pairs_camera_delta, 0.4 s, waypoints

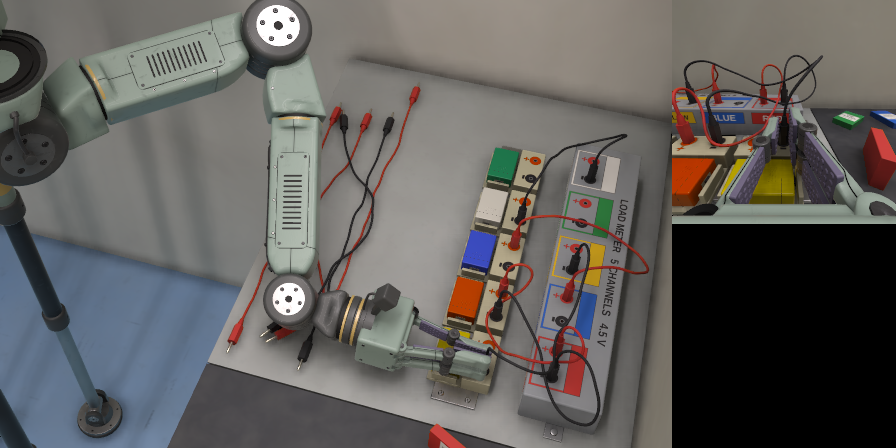R 177 168 1196, 95 27 -14, -30 73 -61, 11. Base. Camera 1084, -1 -64 -77

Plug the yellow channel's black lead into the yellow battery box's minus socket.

position x=+1 y=-1 z=-3 rotation rx=+0.2 ry=+0.0 rz=+0.2 grip=+10 | base forward=+0 left=+0 turn_left=+0.0
